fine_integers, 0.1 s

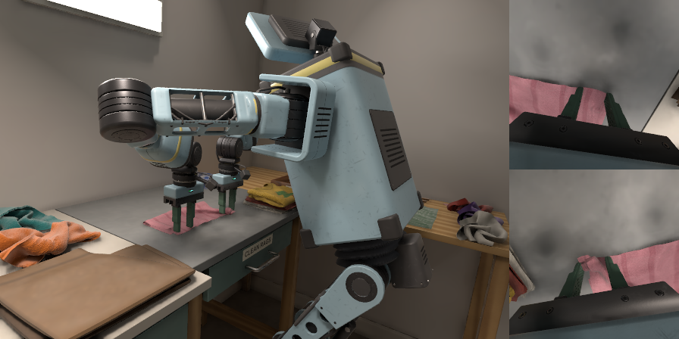R 344 81 843, -1 0 -100, -2 100 0, 40. L 332 288 842, 0 0 -100, -4 100 0, 40. Base. Camera -325 909 1192, 55 -81 -19, -82 -57 7
34406,8071,84292,323,-31339,-12,3973,33188,28828,84237,588,-31396,-71,3980,0,0,0

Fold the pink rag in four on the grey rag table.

34405,8071,84243,323,-31342,-13,3973,33188,28829,84087,583,-31400,-67,3980,0,16,0
